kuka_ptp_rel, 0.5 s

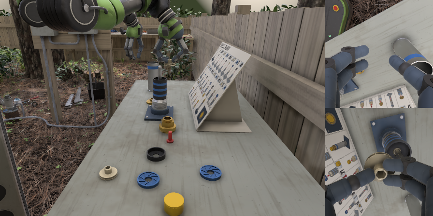R joints -24 2 103 -37 -89 -115, 488 -111 213, 0 -1 -100, -70 71 0, 9, tips 0 -13 129, 12 14 131, -12 12 131. L joints -4 -1 103 -17 -65 -154, 521 221 192, 0 0 -100, 94 34 0, 29, tips 0 24 145, 12 -23 147, -12 -23 146. Torso joints 816. Base. Camera -17 -781 365, 53 76 -37, 82 -57 1

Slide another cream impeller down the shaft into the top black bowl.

R: PTP_REL {A1 -4.31, A2 2.30, A3 -1.38, A4 -1.21, A5 -3.62, A6 2.70}
R: GRIP(0.0)
R: SET_thumb({thumb_x 0.0, thumb_y -0.8, thumb_z 1.0})
L: PTP_REL {A1 -0.04, A2 -0.02, A3 0.05, A4 -0.04, A5 -0.02, A6 0.03}
L: GRIP(29.2)
